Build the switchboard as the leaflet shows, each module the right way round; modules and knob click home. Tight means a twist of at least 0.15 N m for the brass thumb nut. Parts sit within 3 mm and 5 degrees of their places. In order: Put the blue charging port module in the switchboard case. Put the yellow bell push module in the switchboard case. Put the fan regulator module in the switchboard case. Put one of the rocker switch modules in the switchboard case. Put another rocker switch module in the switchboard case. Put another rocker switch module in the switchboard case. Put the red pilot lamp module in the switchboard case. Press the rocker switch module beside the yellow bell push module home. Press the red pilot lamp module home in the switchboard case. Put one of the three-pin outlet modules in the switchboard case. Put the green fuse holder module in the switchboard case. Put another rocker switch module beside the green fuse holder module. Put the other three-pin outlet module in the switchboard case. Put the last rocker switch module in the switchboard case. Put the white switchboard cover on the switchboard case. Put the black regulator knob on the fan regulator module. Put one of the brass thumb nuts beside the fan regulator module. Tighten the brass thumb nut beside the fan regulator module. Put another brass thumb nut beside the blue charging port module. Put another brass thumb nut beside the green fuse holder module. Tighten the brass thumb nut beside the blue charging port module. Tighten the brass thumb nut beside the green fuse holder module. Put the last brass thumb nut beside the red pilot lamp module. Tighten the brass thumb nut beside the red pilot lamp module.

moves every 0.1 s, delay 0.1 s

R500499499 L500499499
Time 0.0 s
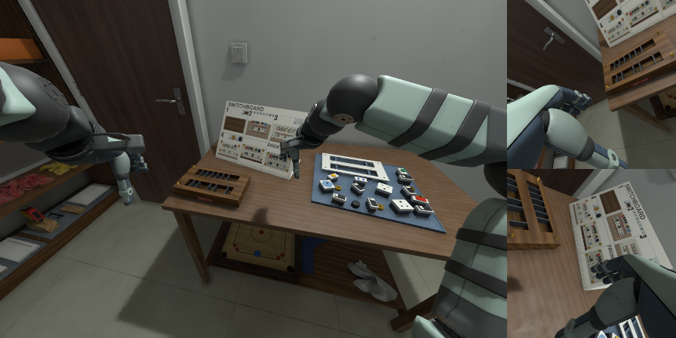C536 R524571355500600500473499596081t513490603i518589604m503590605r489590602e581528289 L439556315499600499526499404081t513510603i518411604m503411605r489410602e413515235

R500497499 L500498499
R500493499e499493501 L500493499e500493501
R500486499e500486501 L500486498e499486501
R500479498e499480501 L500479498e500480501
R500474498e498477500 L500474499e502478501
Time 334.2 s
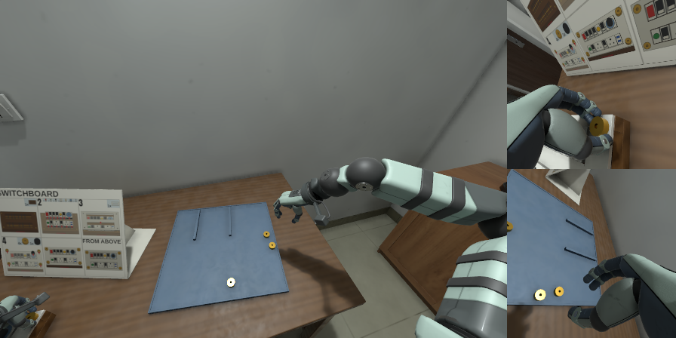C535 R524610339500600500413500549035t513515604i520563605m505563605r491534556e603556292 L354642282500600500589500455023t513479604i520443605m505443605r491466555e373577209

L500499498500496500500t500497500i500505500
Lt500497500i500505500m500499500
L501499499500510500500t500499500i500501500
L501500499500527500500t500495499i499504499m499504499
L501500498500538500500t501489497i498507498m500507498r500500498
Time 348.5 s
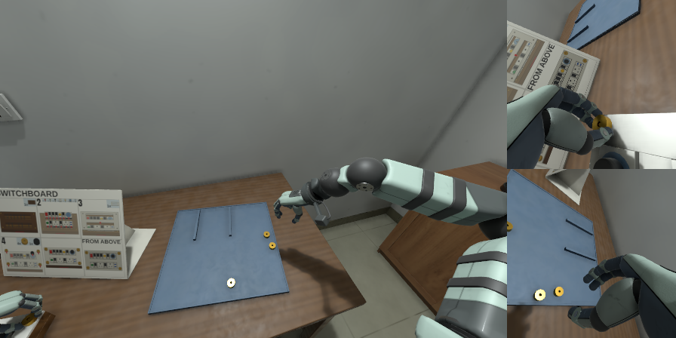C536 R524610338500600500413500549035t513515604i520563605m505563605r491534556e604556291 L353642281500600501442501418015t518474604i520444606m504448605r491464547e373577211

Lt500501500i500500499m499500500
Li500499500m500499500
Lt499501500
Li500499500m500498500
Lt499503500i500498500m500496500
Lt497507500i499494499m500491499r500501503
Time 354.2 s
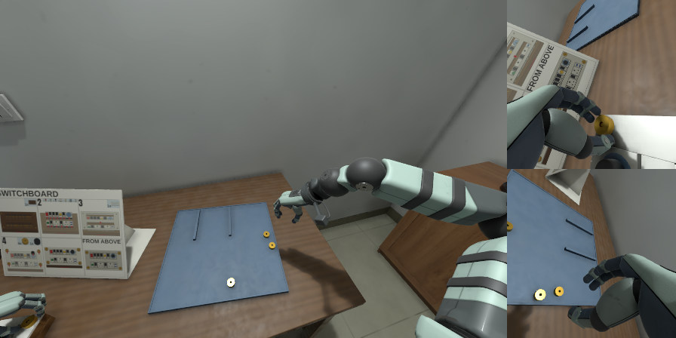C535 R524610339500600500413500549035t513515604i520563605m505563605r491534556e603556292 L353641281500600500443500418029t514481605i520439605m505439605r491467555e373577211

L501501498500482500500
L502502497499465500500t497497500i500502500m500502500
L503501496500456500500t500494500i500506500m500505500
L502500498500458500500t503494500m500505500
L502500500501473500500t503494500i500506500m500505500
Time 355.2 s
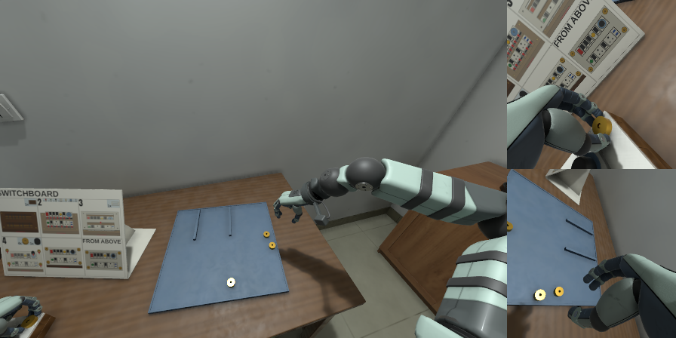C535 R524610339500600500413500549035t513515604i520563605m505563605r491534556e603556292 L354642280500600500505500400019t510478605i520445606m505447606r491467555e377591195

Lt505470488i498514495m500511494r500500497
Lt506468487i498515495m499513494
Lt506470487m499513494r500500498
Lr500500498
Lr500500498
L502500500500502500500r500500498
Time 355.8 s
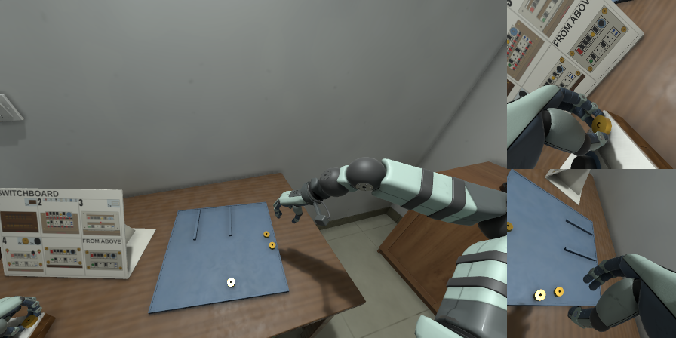C535 R524610339500600500413500549035t513515604i520563605m505563605r491534556e604556292 L354642280500600500505500400014t509474604i521446605m505448605r491466551e377591195

L502500500500513500500
L501500499500524500500r500499498
L501500499500530500500
L502500499500531500500
L502499498500531500500i497517494m500511495r500499498
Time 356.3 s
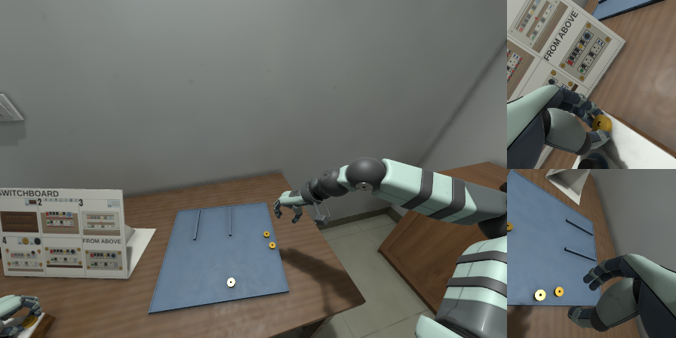C535 R524610339500600500413500549035t513515604i520563605m505563605r491534556e604556292 L354642280500600500472500404014t515474605i520445606m505449605r491465549e375584202

L503499498500529500500t499471487m500509495
L503499498500519501500
L503499498500508501500t494472488m500508496r500499499
Lt492472487i499519493m500507496
Lt496479492i499515495m500505497
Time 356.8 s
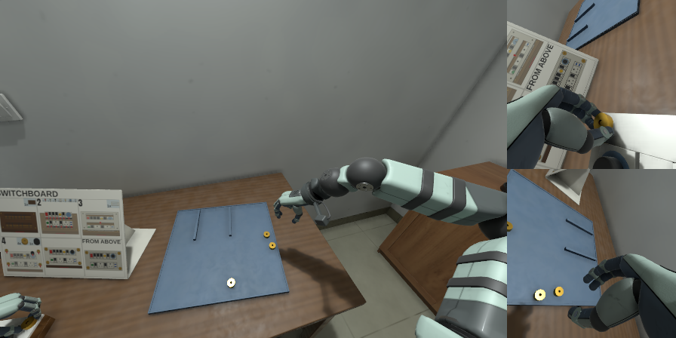C536 R524610338500600500413500549035t513515604i520563605m505563605r491534556e604556291 L354642280500600501443500418013t519474605i519444606m505451604r491464547e373578209

Lt497493498i500505499m500502499
Lt501500500i499500500m500499500r500501500
Lt500501500i500499500
Li500499500m500498500
Lt499500500i500499500
Lt499502500i500497500m500496500
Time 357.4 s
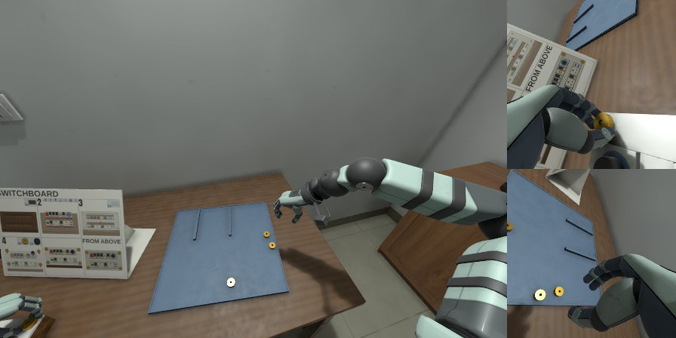C536 R524610339500600500413500549035t513515604i520563605m505563605r491534556e603556292 L354642280500600500443500418018t520476605i518442606m505449604r491465547e373578209

Lt497507499i500493499m500492500r500501503
Lt494509499i501492499m500491501r500501504
Lt494505500r500501506
Li501500500m501496501
Lt495502500i501504500r500500505
Lt494502500
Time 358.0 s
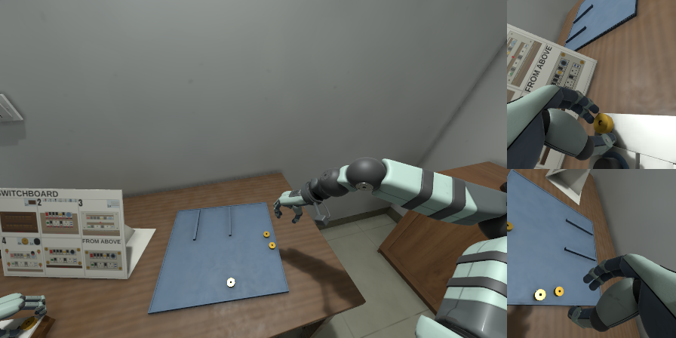C536 R524610339500600500413500549035t513515604i520563605m505563605r491534556e603556292 L354642280500600500443500418031t517481604i519435605m505440605r491466552e373578209

Lt494502500
Lt493502500
Lt493503500
Lt493503500
R499501499500502500500 L499499499500501500500t493505500i500498500m500498500
R495509499500511500500 L499493499t492506500
R491519498500521500500 L501486500500500500500t493507500m500498500
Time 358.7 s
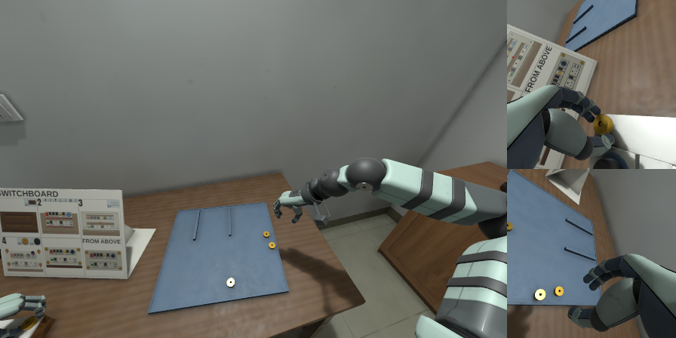C535 R524610339500600500414500551035t513515604i520563605m505563605r491534556e603556292 L354641280500600500442500418030t513481604i520438605m506438605r491466555e373577210

R487529497500532499500 L510480504500497500500
R485536497500539499500 L523479508500494500500t503500500
R485542497501542500500 L541484514500489500500t505498500
R486543498501539500500e434491542 L555493520500485500500
R490542499501528500500 L563497523501483500500
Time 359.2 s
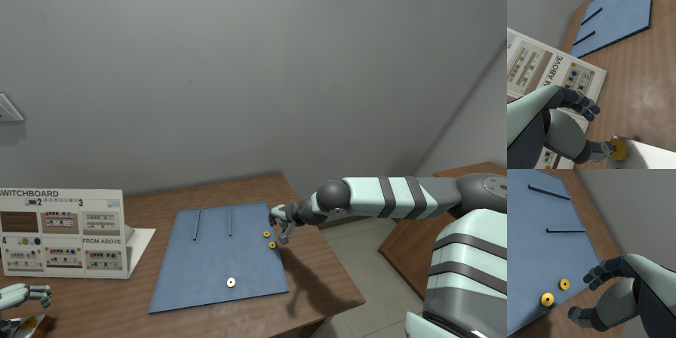C535 R517628338501600500460500592035t513515604i520563605m505563605r491534556e582550307 L366634285499600499452499412036t511486604i520437605m506437605r491466555e374581203

R494537500500516501500 L564498524501483499500
R500523499500507501500 L566498523500483499500
R502508499 L566498523500483500500
L565499522501483500500
L564499522501483499500
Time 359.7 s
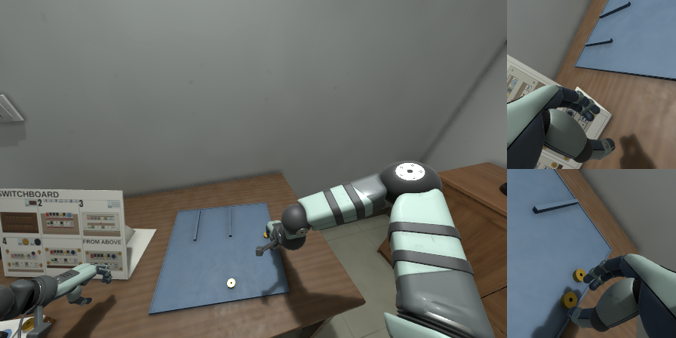C536 R514642337500600500480500598035t513515604i520563605m505563605r491534556e572554313 L399634297499600499481499402035t512485604i520437605m506437605r491466555e373573213

L562499522500483498500
L561499523500483499500e526452585
L561499522501483500500e540459589
L561499521501484499500e557465587
L555498519501485499500e563472573
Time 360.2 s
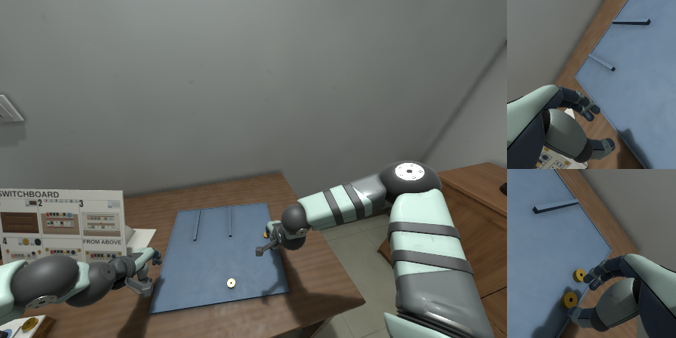C536 R514642337500600500480500598035t513515604i520563605m505563605r491534556e572554313 L431634309499600500511500401035t512485604i520437605m506437605r491466555e389550255

L545498516500487500500e560481555
L529499509500492500500
L513499503
L501499499501499499500
hold
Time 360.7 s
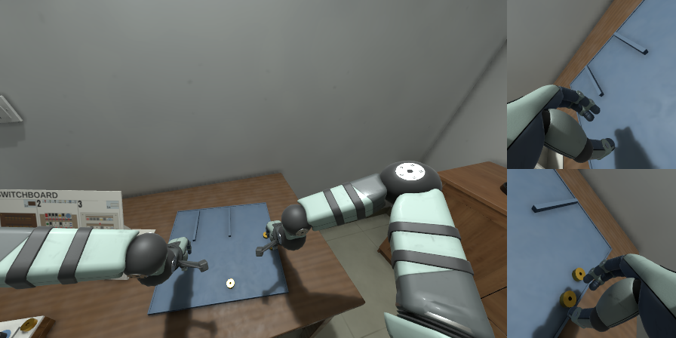C536 R514642337500600500480500598035t513515604i520563605m505563605r491534556e571554312 L446634315499600500526500403035t512485604i520437605m506437605r491466555e406545270

L499500499
hold
R502507502
R503517505
R502524505
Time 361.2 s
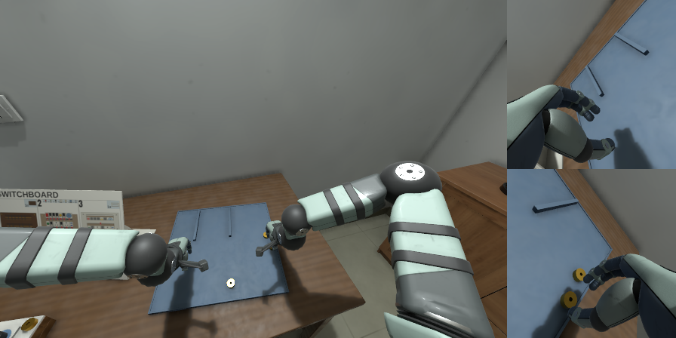C536 R514644338500600500480500598035t513515604i520563605m505563605r491534556e572556313 L446634315500600500526500403035t512485604i520437605m506437605r491466555e406545270

R501525502
R500518500
hold
hold
Rm500499500
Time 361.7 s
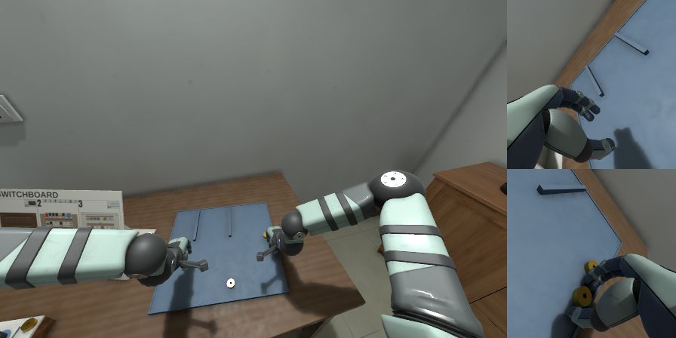C536 R515653339500600500480500598035t513515604i520563605m505563605r491534556e571561315 L446634315500600500526500403035t512485604i520437605m506437605r491466555e406545270

Rt500504500i500496500m500496500
Rt500507500i500493500m500492500
Rt500510500i500490500m500490500
Rt500510500i500490500m500495500
Rt500503500i500496500m500495500
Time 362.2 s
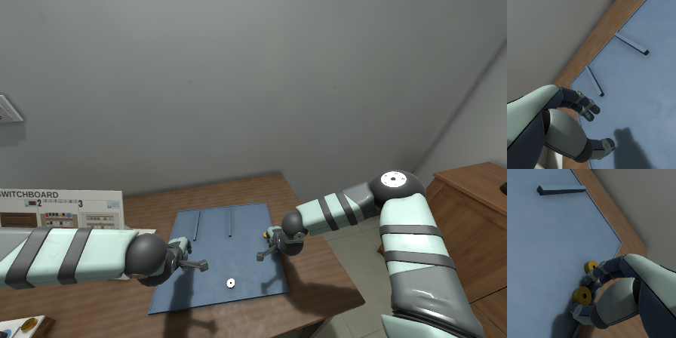C536 R515653339500600500480500598021t513522604i520556605m505555606r491534556e571561315 L446634315500600500526500403035t512485604i520437605m506437605r491466555e406545270

Rt500500499i500500499m500498499
Rt501507498i499498499m500495498r500500498
Rt501514496i499494498m500493497
Rr500500497
Rt501511497
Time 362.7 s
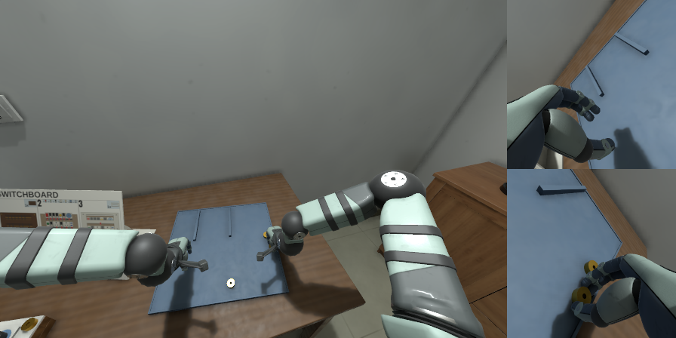C536 R515653339500600500480500598018t513524604i520554605m505554605r491534554e571561315 L446634315500600500526500403035t512485604i520437605m506437605r491466555e406545270

Rr500500498
Rt501511497r500500498
Rr500500498
Rt500512497r500500498
Rr500500498
Ri499494498m500493497r500500498
Rt501513496i499493498r500501498
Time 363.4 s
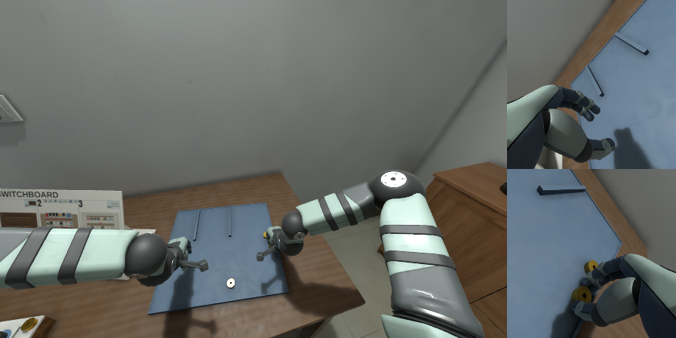C536 R515653339500600500480500598018t513524604i520554605m505554605r492534550e571561315 L446634315500600500526500403035t512485604i520437605m506437605r491466555e406545270

R500488499r500501498
R500473499t501514496
R500456499r500501499e506474488 L509499503500502500500
R500446498m500492497r500501499e509470484 L522499510500506500500
R500440499t501515495e510468481 L536499518500510500500
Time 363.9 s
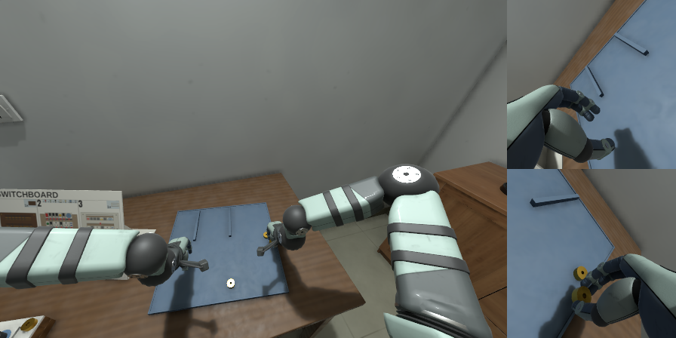C536 R515639339500600500480500598017t513524604i520554605m505554605r491535548e575551310 L449634316500600500524500403035t512485604i520437605m506437605r491466555e409545272

R500438500i499493498r500501499e509469479 L547499524500512500500
R500439500e508471478 L552499526500513500500
R500438500i499492498e507471475 L554499527500514500500
R499438499e503469472 L553499526501515500500
R499437499 L553499526501515500500
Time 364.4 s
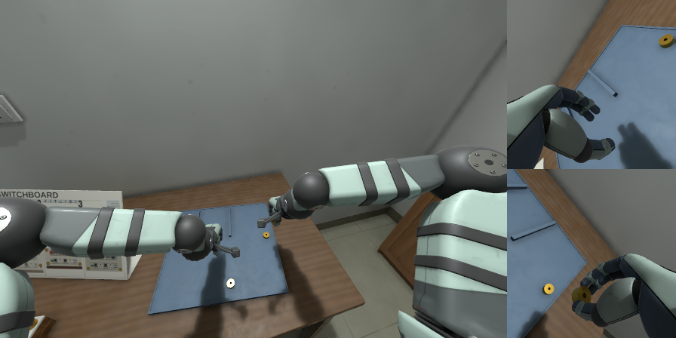C536 R515608339500600500480500598017t513524604i520554605m506554605r491536547e579535297 L473634330500600499501499400035t512485604i520437605m506437605r491466555e425548282

R499437499 L553499527500514500500
R499440499 L552499527500514500500
R499445499 L553502527501514499500
R499455499e492482482 L551505526501514499500
R499472499e492486486 L538514519501510500500
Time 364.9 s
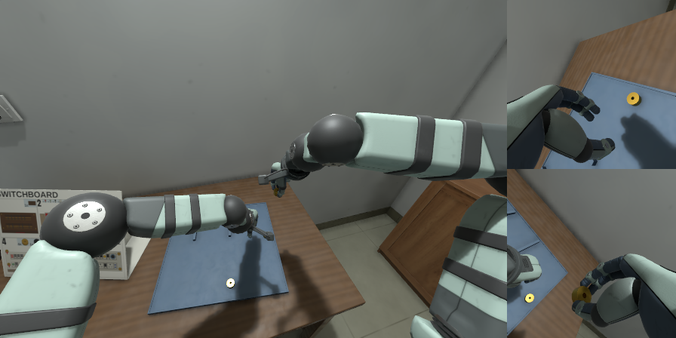C536 R514577339500600500480500598017t513524604i520554605m506554605r491536547e578524286 L502635345500600500475500403035t512485604i520437605m506437605r491466555e446555288

R499488499 L522523511501506500500
L508521504
R498499499
L499501499
hold
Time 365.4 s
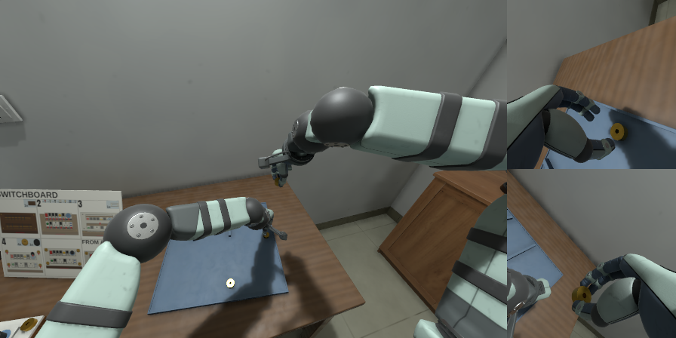C536 R514572339500600500480500598017t513524604i520554605m506554605r491536547e577522283 L511642349500600500467500405035t512485604i520437605m506437605r491466555e452561290

hold
Rt502515496
hold
L498499499
hold
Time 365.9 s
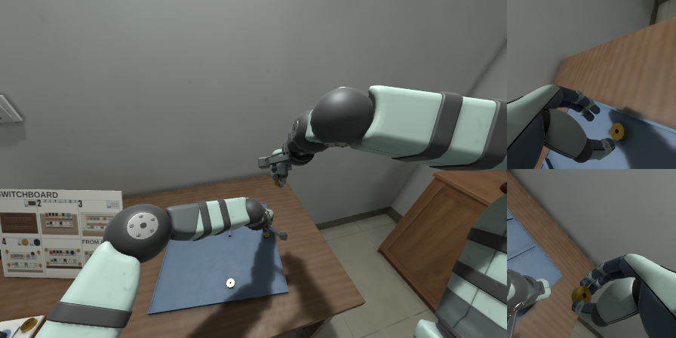C536 R514572339500600500480500598017t513524604i520554605m506554605r491536547e577522283 L511642349500600500468500405035t512485604i520437605m506437605r491466555e452561290

hold
L499499499
hold
L499502499
L500512499
L501522499
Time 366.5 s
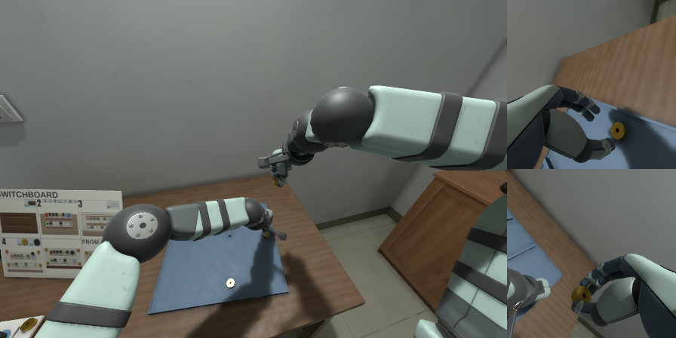C536 R514572339500600500480500598017t513524604i520554605m506554605r491536547e577522284 L510644349500600500468500405035t512485604i520437605m506437605r491466555e452562290

L500526499
L499522499
L499513498
hold
hold
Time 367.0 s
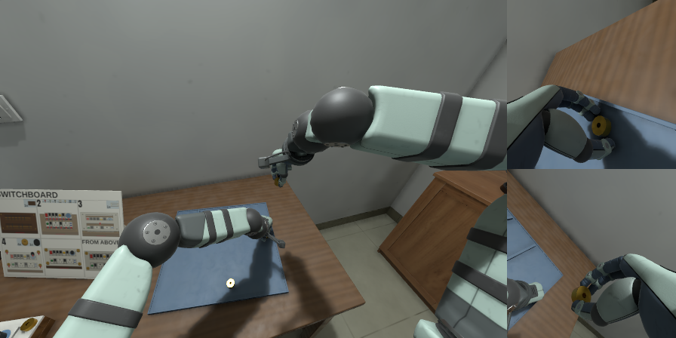C536 R514572339500600500480500598017t513524604i520554605m506554605r491536547e577522283 L510653349500600500468500405035t512485604i520437605m506437605r491466555e453568291

Lt500498500i500502500m500502500
Lt500494500i500506500m500506500
Lt500491500i500509500m500509500
Lt500489500i500511500m500510500
Lt501498500i500502500m500502500
Lt501493498i499504499m500504498r500500498
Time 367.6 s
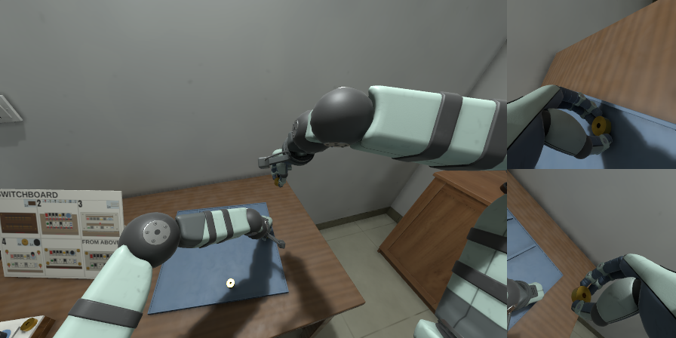C536 R514572339500600500480500598017t513524604i520554605m506554605r491536547e577522283 L510653349500600500468500405019t512477605i520445606m506445606r491466555e453568291

Lt502486496i499506498m499505497
Lt501484495i499507497m499507497r500500498
Lt501484495i499509497m499507497r500500498
Lr500500498
Lm500507498r500500498
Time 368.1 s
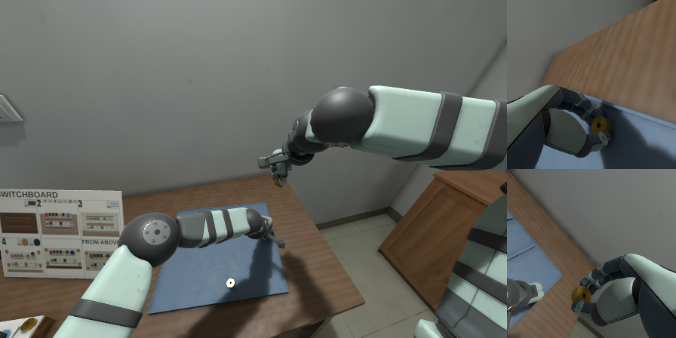C536 R514572339500600500480500598017t513524604i520554605m506554605r491536547e577522283 L510653349500600500468500405017t512475604i520445605m505446604r491466553e453568291

Lr500500498
Lr500500498
hold
Lr500499498
L500494499e497501500
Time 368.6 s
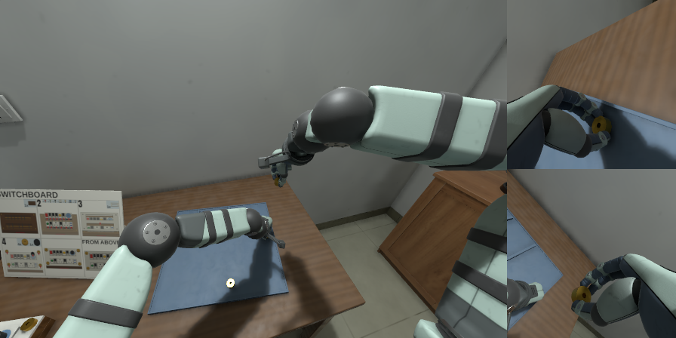C536 R514572339500600500480500598017t513524604i520554605m506554605r491536547e577522284 L510653349500600500468500405017t512475604i520445605m505446605r491466550e453568291

L500478499
R499505497501501500500 L496461498500501500500r500499498
R499519493501504500500 L485449496
R499536490500507500500 L470451493500502500500
R498552487500510499500 L453468489500504500500
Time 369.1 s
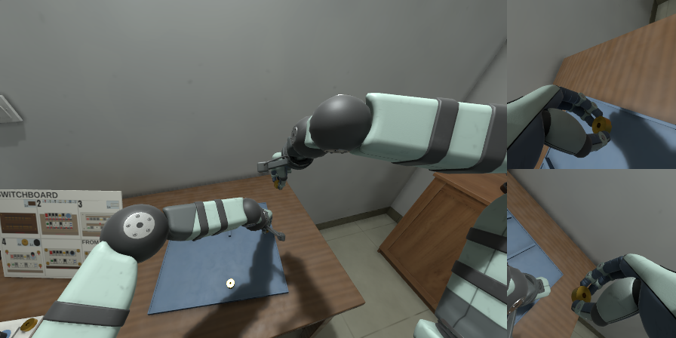C536 R514578338500600501484499599017t513524604i520554605m506554605r491536547e576523285 L507637349500600500467500406017t512475604i520445605m505446605r491464547e444556288

R497562485500512499500 L439486487499505500500e440486488
R497565484500512500500 L434497486499505499500
R497564484500512500500e465505522 L433499486500505500500
R499563484500513500500e455507524 L435500485500505500500
R500561484500513500500 L434499485500505500500
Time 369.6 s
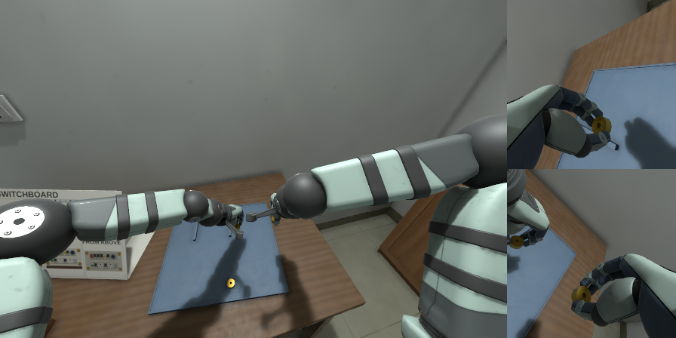C536 R514610331501600500504500600017t513524604i520554605m506554605r491536547e561526296 L475631342500600500458500409017t512475604i520445605m505446605r491464547e413551278

R499552486500510500500 L435499486500505500500
R500540490500508500500 L437500486500505500500
R500520494 L447500488499504500500e465507471
L460499490499503500500e475508478
L479499494
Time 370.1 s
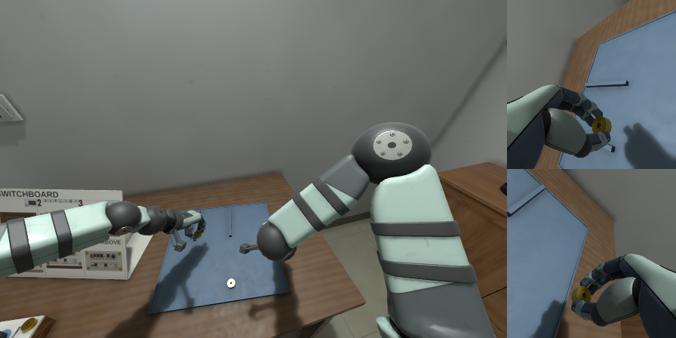C536 R514631326501600500518500598017t513524604i520554605m506554605r491536547e547532304 L445632335501600500451500413017t512475604i520445605m505446605r491464547e393553262

hold
L501499500500500501500
hold
hold
hold
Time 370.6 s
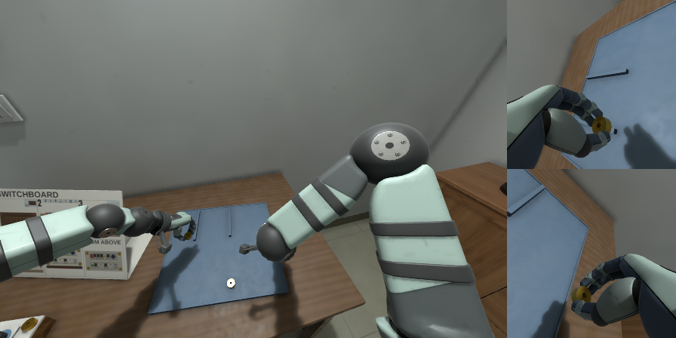C536 R513631326500600500518500598017t513524604i520554605m506554605r491536547e547532304 L441632335500600500450500413017t512475604i520445605m505446605r491464547e392553261

L502499499t500486495
hold
hold
hold
hold
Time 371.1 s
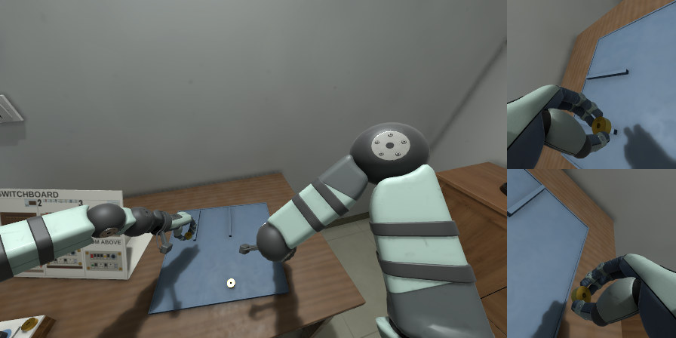C536 R513631326500600500518500598017t513524604i520554605m506554605r491536547e547532304 L441632335500600500450500413016t511475603i520446605m505446605r491464547e392553261

B499505503
B497515509
Lt502486496 B495529517
B492542524
B489552530
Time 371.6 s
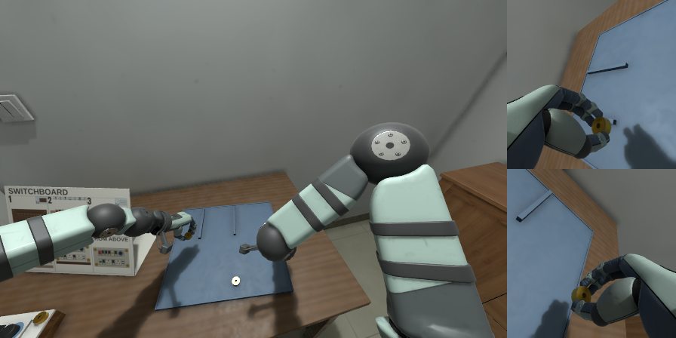C536 R512631326500600500518500598017t513524604i520554605m506554605r491536547e541532302 L440631334500600499450499413016t511475603i520446605m505446605r491464547e387553258

B488558534
B488558535
B488557534
B489551531
B492542525
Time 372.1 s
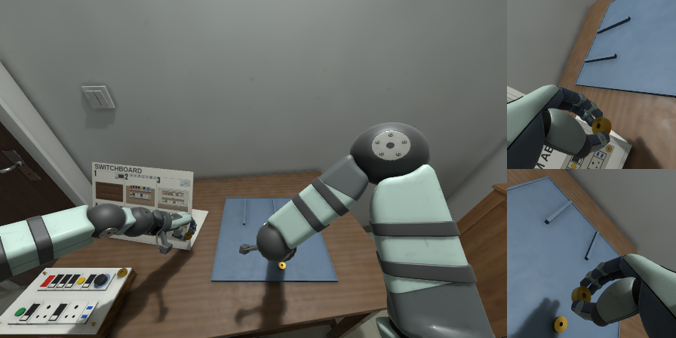C536 R514631326501600500518500598017t513524604i520554605m506554605r491536547e544532303 L442632335500600500450500413017t511476604i520446605m505446605r491464547e390553259

B494530518
Lt503485496m500507497 B497516510
B501507505
R505500501500500501500 B507510505
B514522509
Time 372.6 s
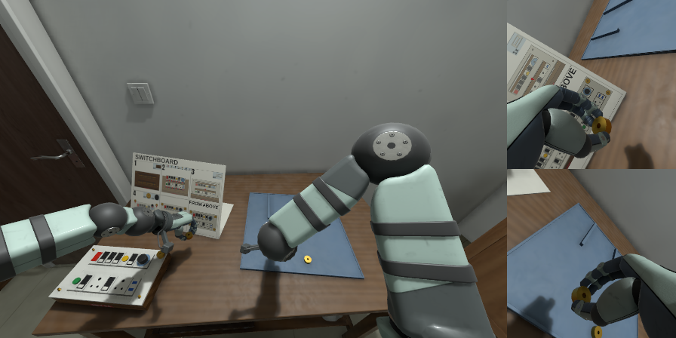C535 R514631327500600500518500598017t513524604i520554605m506554605r491536547e546533305 L442631335500600500450500413017t512476604i520446605m505447605r491464547e392553263

R495499499 B521536515
B526546520
L493501499 B530552523
B531555524
B531554523
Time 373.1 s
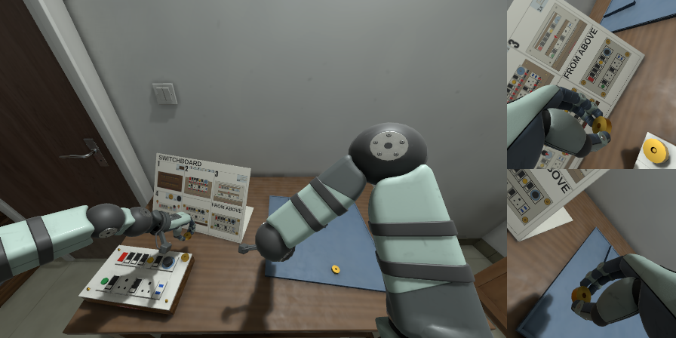C536 R514631326501600500518500598017t513524604i520554605m506554605r491536547e544532305 L441632335501600500451500413017t512476604i520446605m505447605r491464547e389553261

B529551522
B526544519
B520535516
B514523511
B506511505
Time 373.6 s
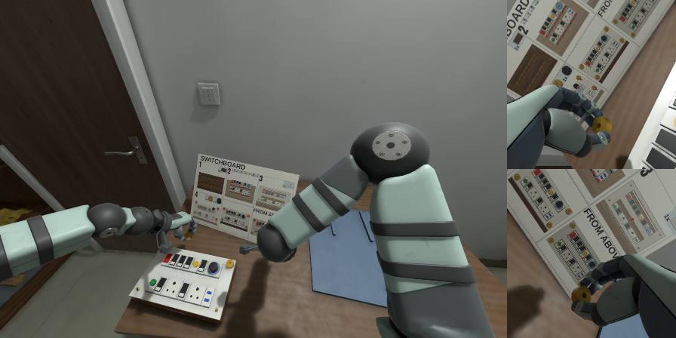C536 R514631326501600500518500598017t513524604i520554605m506554605r491536547e548532304 L442632334501600500450500413017t512476604i520446605m505447605r491464547e393553261

hold
R504500499
hold
hold
hold
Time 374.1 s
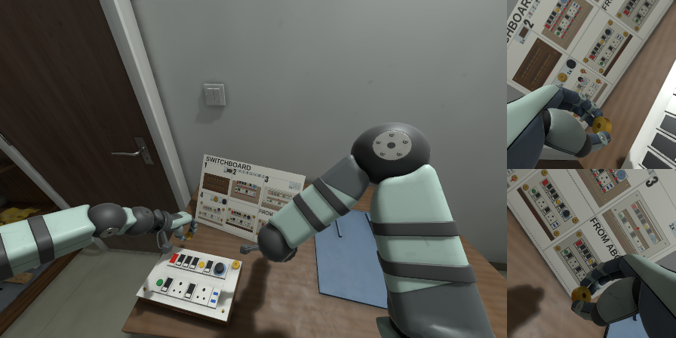C536 R513631326500600500518500598017t513524604i520554605m506554605r491536547e546532304 L441631335500600500450500413017t512476604i520446605m505447605r491464547e391553262

hold
hold
hold
hold
hold
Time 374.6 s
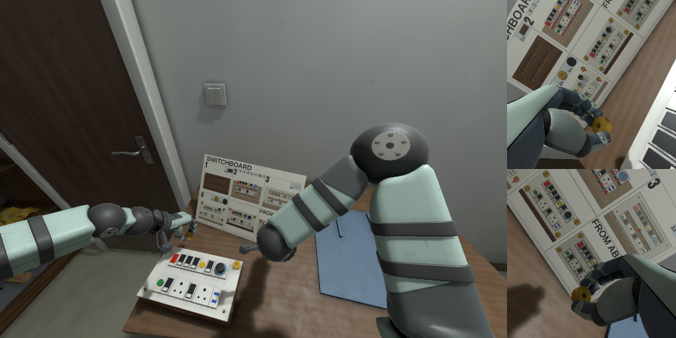C536 R513631326500600500518500598017t513524604i520554605m506554605r491536547e547532304 L441632335500600500450500413017t512476604i520446605m505447605r491464547e392553261

R497489496500491500500 L500500499500513500500
R494476492500481500500 L501500498500527500500
R491463488500470501500 L501500498501536500500
R489456486500463501500t502516495m499493498 L502500498501540500500
R488455486500459501500e570505479 L501501498500538501500
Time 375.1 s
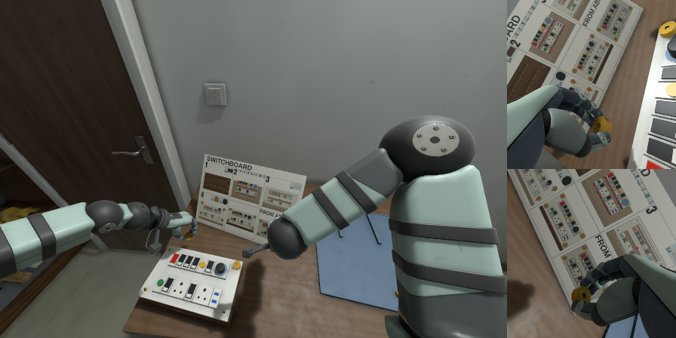C536 R511620323500600500486500599017t513524604i520554605m505554605r491536547e566527297 L442632334500600500421500439017t512476604i520446605m505447605r491464547e394554264

R487459486500458500500e562515483 L501500499500532501500
R487468486500458500500e550521489 L501500499500520500500
R486478485500458500500
R486488484500458500500
R486497485500458500500
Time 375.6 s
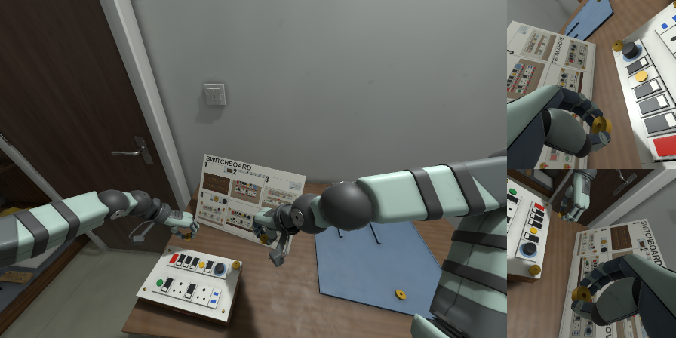C536 R503603316500600500422500563017t514524604i520554605m504554606r491536547e589536291 L441632334500600500404500473017t512476604i520446605m505447605r491464547e398554268

R487504486500459500500
R487509486500458501500
R487511485500458501500
R487512484500458500500t500515495
R486512484500458500500e475505522
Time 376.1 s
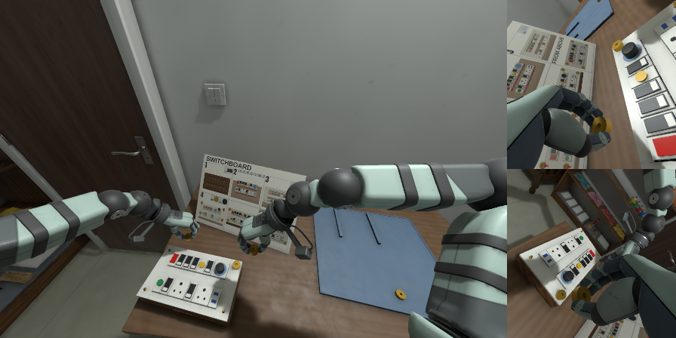C536 R496606308500600500400500493017t514524604i520554605m504554606r491536547e586542298 L441632334500600500404500473017t512476604i520446605m505447605r491464547e398554268

R486512485500459500500
R487511486500459501500
R487512485500459501500
R487512485500459501500 L500499499
R487511485500459500500
